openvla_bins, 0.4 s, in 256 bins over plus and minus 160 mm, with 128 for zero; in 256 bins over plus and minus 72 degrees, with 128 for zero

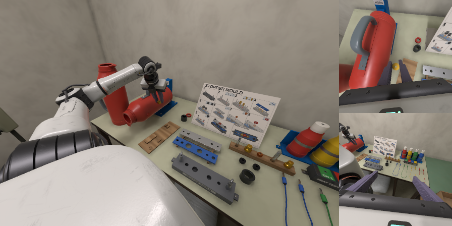R 271 245 -196, 30 -2 95, 92 25 -29, 128. L -63 -78 712, 13 49 86, 96 15 -23, 25. Base. Head 54 35. Camera 546, 0 -82 -57

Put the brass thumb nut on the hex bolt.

128 128 128 128 128 128 255 69 94 115 128 113 118 0 128 128 128 128 128
